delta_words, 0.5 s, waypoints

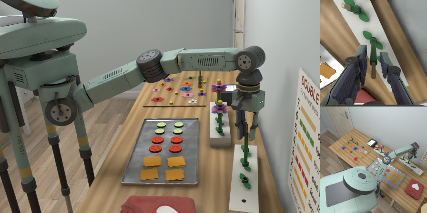R 242 513 913, 0 100 0, 74 0 -67, 23. Base. Camera 1479, -3 40 92, 100 7 0

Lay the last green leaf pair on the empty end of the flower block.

R left 1 up 24 tipaway 0 open 10 B500500500
